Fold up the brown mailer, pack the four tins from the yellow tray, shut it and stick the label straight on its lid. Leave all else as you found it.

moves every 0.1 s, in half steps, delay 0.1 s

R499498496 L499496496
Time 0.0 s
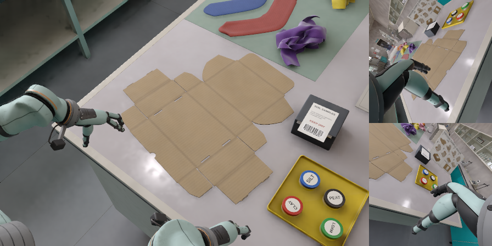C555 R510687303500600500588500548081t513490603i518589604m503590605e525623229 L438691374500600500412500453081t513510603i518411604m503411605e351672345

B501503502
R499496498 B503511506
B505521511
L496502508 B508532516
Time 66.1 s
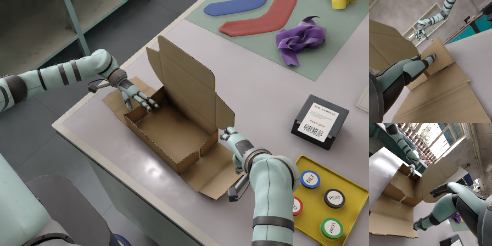C555 R520689356490595530467469589073t513498604i517583605m503584605e516662253 L453732423533584456429552547040t558426573i529377578m505370584e360698422

R516508471504514501500t499504500i501495500m500495500 Lt499499500i502504505m497503504
R517510473504514501500t500502500i500496500m500496500
R517510473504514501500t500506500i500499500m500499500
R517508473504514501500t500501500i500499500m500498500e486488471 Lm497503503
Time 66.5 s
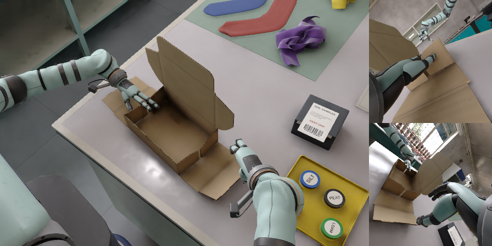C555 R524692350492594534477465591055t512506604i518573605m503574605e513661245 L452731423533584457429552547041t557426573i529377577m505370584e360698422

R513506477503510500500t500499500i500499500 Lm497502502
R505502489 Li502505506
hold
hold
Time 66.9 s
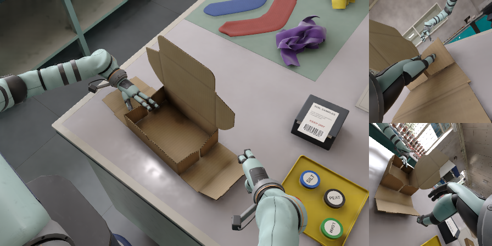C555 R527693345494593537484462591053t513507604i518572605m503572605e511660240 L453732423533584456428552547040t557426573i528377578m505370584e360698422

R500532494497502500500 L494508500i503505506
R501568487494504500500 L492508503t500499500
R501578487493504499500 L492508506503502503500t501500500i503505505m497502503
R500578489494504497500 L492510506m497503503
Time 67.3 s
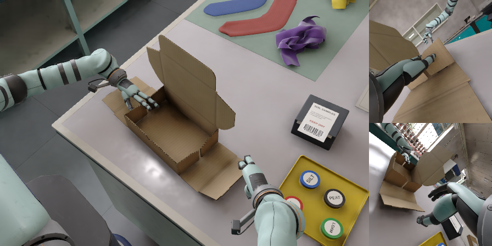C555 R527701344494593535485464592053t513507604i518572605m503572605e510663240 L452731424533584456429552547040t557426573i528377579m505370584e360698422

R497576492496502499500 L493510504
R491570497496502499500 L493510504i504504503m496503504
R481560512 L493510502i504503502
R473540526503498500500 L494510500i505503500m496504504
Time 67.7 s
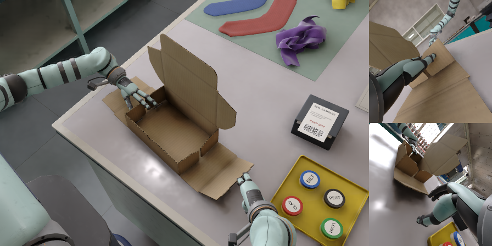C555 R527719342495595532487468594053t513507604i518572605m503572605e508672240 L451731426533584456429552547039t558426573i528379581m506370584e360697423

R471506531510494501500 Li505502499m495505505
R474480531517492502500i501502500 Li504502499
R474466531519488504500e498522511 Lt500501501i502500499
R475460529517486502500e500516514 L497506500500500503500i500501501m497503504
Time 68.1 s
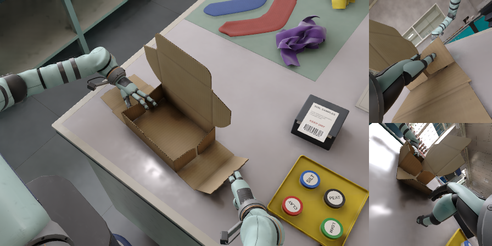C555 R521722348493592539484461591052t513507604i517570605m503572605e507679243 L451732426532584457429552548037t559426572i532380579m504371585e360697423

R476462532516486504500i500501500
R473466535514486505500 Lt499501501i499501503
R471470536513488504500 Li499500503m497504505
R470474538513488504500 Lt498500501i498500502
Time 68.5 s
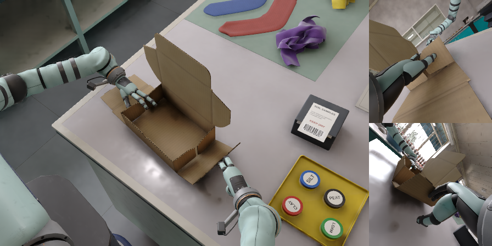C555 R516714355486586548476450583053t513507604i518572605m503572605e507683247 L451732426533584457429552548039t559427573i531379578m504371585e360697423

R467480541513486504500 L499508499i499501502
R466486539513486504500 Lt499499500i499502503
R466492539514486505500i501502500 Lt499499499i501502502
R467498541513486507500i501503500
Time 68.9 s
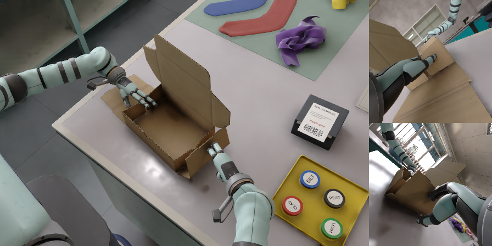C555 R509710364478581555470441575052t513506604i517571605m503572605e507689254 L451732426533584457429552548041t557427574i528377578m505371586e360697423

R469504539510488504500 Lm496503503
R470506535509492503500 Lt500499499
R475504526503494500500 Lt500498498i503502502m496502502
R482502519496494499500i501498500
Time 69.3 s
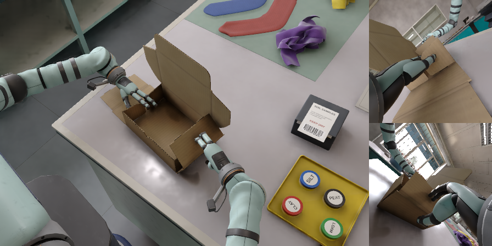C555 R502710372470575559466433567054t513507604i518575605m503572605e505696263 L451732426533584457429552548040t557427573i527377578m505372586e360697423

R484500518493496496500e518482519
R484500518490496493500i500496500e522476521 Li504503502
R484500520487496493500i500496500 Li504503502
R484502520487496493500 Li504503502
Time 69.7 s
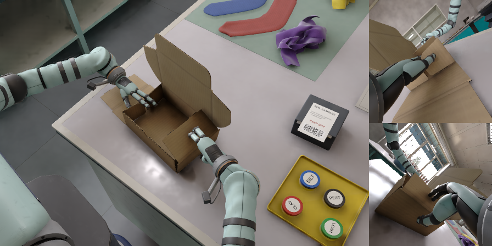C555 R498711376470578554462438568054t513506604i518574605m503572605e508694267 L451732426533584456429552548039t557426572i527377578m505371585e360697423

R489502512i500497500 Lt500499500i504503501
Li504503501
Li504502500
Lt499500500i504502499m496503503
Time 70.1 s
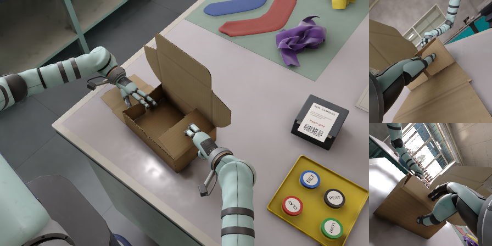C555 R496711379471582550459443571053t513506604i518572605m503572605e510691270 L451732426533584456429552547039t558426572i528377578m505371585e360697423

R499500501499498499500 Li504501498
R496504504494498497500
R493508507490498493500i499499500 Lt500501501i501500499m496503504
R492510512484496491500m501500501 Li500501502
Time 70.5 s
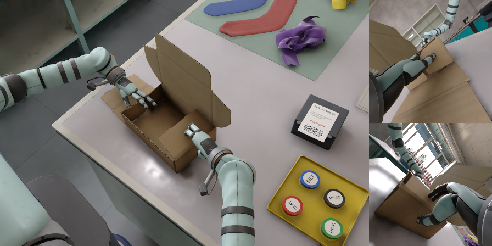C555 R496712379471583548458444572053t513506604i518571605m503572605e510690271 L451732426532584457429552548038t558426572i532378576m504371585e360697423

R489510515481494488500 Li499501503m497504505
R488512516481496488500i500501500m501500501 Li498501503
R489514515483496489500 Li498500502m498505506
R495508509487498493500 Li498501502
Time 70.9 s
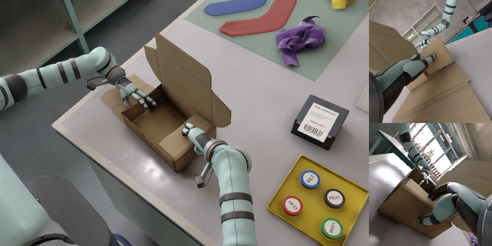C555 R494715382477590536452457576053t513506604i517571605m504573606e513685277 L451732426533584457430552548040t558426573i531377576m504370585e360697423

Rm500499500 Li498502503
Rm499499500 Li498502504
hold
Lm497504505
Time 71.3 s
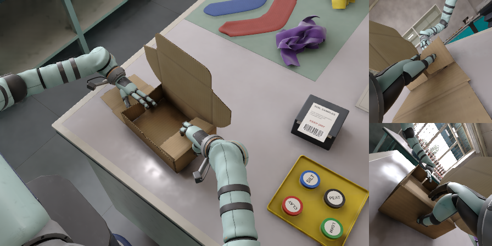C555 R493716382479593531450463578053t513506604i517571605m504573606e514683280 L451732426533584457430552548040t557426573i529376577m505370585e360697423

R499500501m499498499 Li500503504
R500508500496498496500 Lm497504504
R501518499491496495500 Li501503504
R503520500490496493500m500498500 Lm497504504
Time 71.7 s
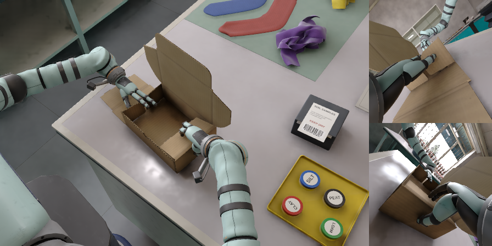C555 R493717382480593530449464578053t513506604i517571605m503573605e514683280 L451731426533584457430552548041t557427573i528377578m505370584e360697423

R501518501488496492500 Lm497502503
R500512500491496495500i501501500
Li502504505
hold
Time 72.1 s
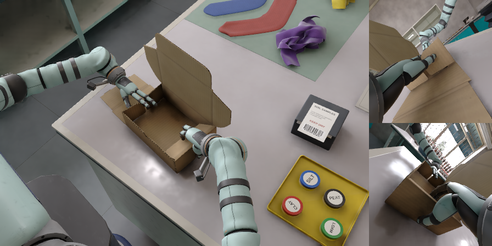C555 R494721382484596523445472579053t513506604i518572605m503573605e515682283 L451732426533584457430552548041t557427573i528377578m505369583e360697423

hold
R503504506491496495500t500505500i500495500m500499500 Lt500500499m496504505
R506510511484494488500i500494500m500500501
R506512508481496485500t500505500i499499500
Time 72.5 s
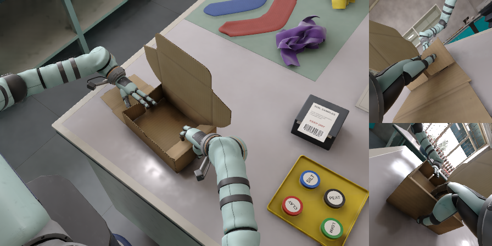C555 R494721383485597520443475578053t513507604i518572605m503573605e515681285 L451731426533584457429552548041t558427573i528377578m505369583e360697423

R503512503483498486500t500504500i499501500 Lt500499499i503503503
R500510500485500489500t500504500 Lm496504505
R501506499487500491500t500504500 Lt500500501
R503506497490500493500t500504500 Lt499500500
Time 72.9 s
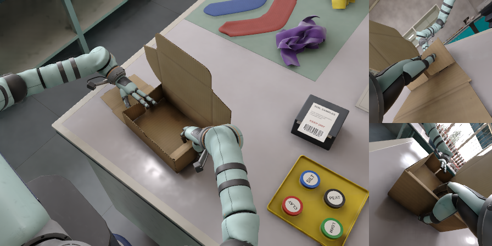C555 R495724383494600507440491579047t513513604i518571605m503573606e516677291 L451731426533584456429553548041t558426572i528377579m505368583e360697423

R503506497t500503500 Lt500500501i503503502
R503504497499500499500t500503500 Li503503502m496503504
R503502494t500503500 Li503503501
Rt500503500 Li503503501
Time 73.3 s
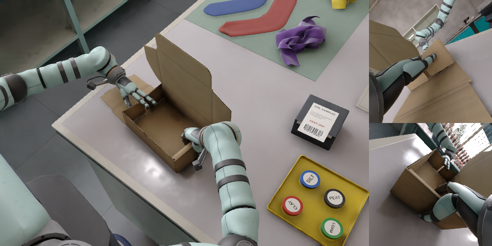C555 R495725383497600503440496580043t513517604i518571605m503573606e516676292 L451731426533584456429553547040t558426573i528378579m505369583e360697423

R503500497t500503500 Li503502500m495503504
R503500497t500503500m500499499 Li504501499
R503498497t500503500 Li504501498
R503498497t500503500 Li504500497
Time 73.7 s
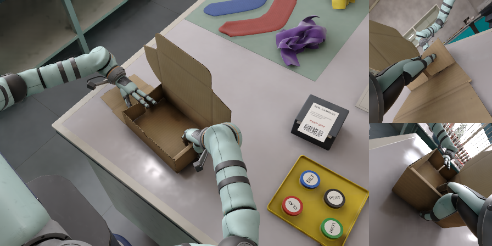C555 R496726382498600503440496580040t513520605i517572605m503574606e516676292 L451731426533584456429553547041t558426573i528378579m505368582e360697423

R503496497m501500500 Lt500500499i503500498
R504494496503500503500t499503500 Li501499498
R504492496506500505500 Li499500500
R503492494509500505500t500503500i500499500 Lt500501500i499500501m496505506
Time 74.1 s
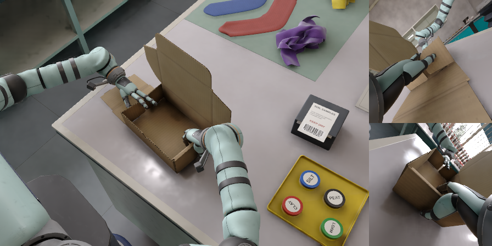C555 R497725382497600504440495580038t513523605i517573605m504575605e516676291 L451732426533584457430552548041t558426572i532377576m504367580e360697423

R503492494510500507500 Li498500502m496505507
R503492497510500510500t500502500 Li498500502
R503492497512500508500t500502500m499500500 Li497501503
R503496497510500507500t500503500 Li498502504
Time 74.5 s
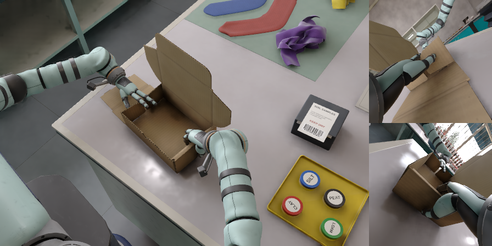C555 R497724381491599511440486579036t513526605i518573605m504575605e516678287 L451732426533584457430552548043t558427572i530375575m504368582e360697423

R503500497506500505500t500503500 Lt500499500i499503505
R500508500499500499500t500499500
R499514501493500493500t501513495i500488500m500494500 Li500504505
R497516503488500492500t503528486i500477497m501488498 Lm497504505
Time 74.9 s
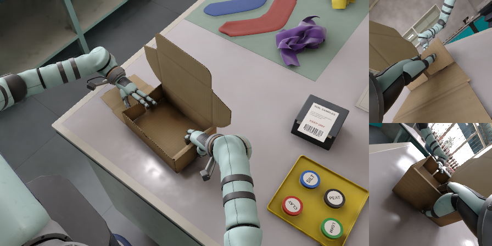C555 R497724381489598515440482578035t513527605i518574605m503576605e515680286 L451732426533584457430552548042t558426573i528376577m504368582e360697423

R496514504487500491500t505536478i499471494m501485497
R493508504487500491500t505533480i499477494m500490498 Li502503503
R493510504487500491500t505534480i499475494m500490499 Li503502502
R495510506i500476494m500491499
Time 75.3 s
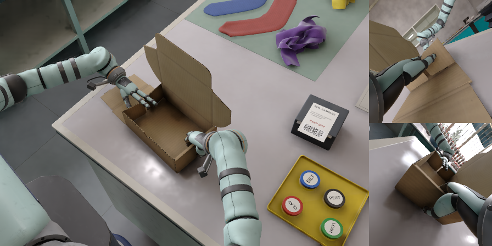C555 R497726380495600506440492580022t512533603i517565605m504568604e516677289 L451731426533584457429552548040t558426573i526378579m504369583e360697423

Rt506534479m500491498 Li504502501m498503503
Li504502501
Li505502501m498502502
Li505502501
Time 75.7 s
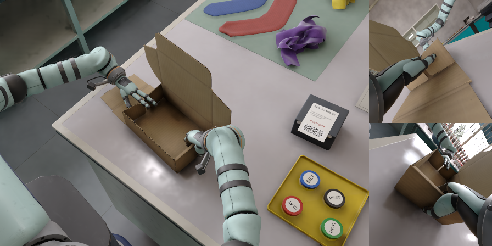C555 R497726381497600504440495580021t512531603i518564604m503566604e516676290 L451732426533584456429552547040t558426573i527378579m505370584e360697423

Li505503500m497500501
R496506502
R496498502501500501500 Li503502500m497501502
R497492500507500507500 Lt499500501
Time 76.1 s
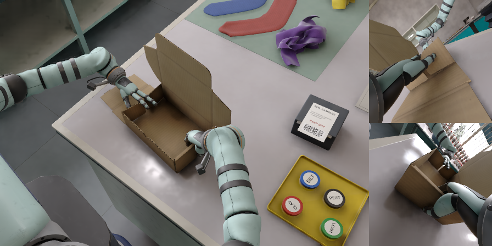C555 R497726381497600504440495580020t512532603i518563604m503566604e516676290 L451732426532584456429552548040t558426572i531379579m505367581e360697423

R497488500510500510500 Li500501502
R497490500513500509500 Li499501502m497504506
R497492500515500511500t505533479i499477492m500490498 Lm497505506
R496498502 Lt498500501i498500502
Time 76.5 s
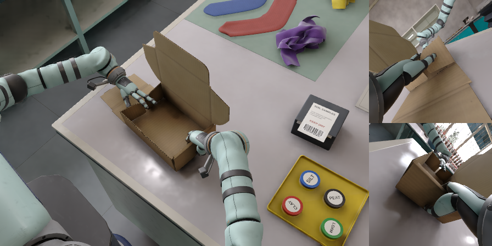C555 R498724380491599511441486579012t513537602i517560604m503563603e516678286 L451732426533584457430552548041t559426573i532378577m505366580e360697423

R493508504499500499500e500496508 Li498500502m498504505
R492508506493498493500t506532479i501483494 Li498501503
R490508505490498490500 Lm498502503
R490506505487500491500 Li498503505
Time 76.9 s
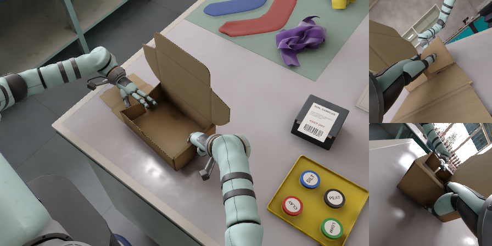C555 R498726381491599511440486579004t512539601i516554603m503557603e516678287 L451732426532584456429552548042t558427573i530375575m504369583e360697423

R492506506487500491500 Li499504506m499502503
R492506506491498495500 Li499504506m499502503
Lt498499499i500505506
hold
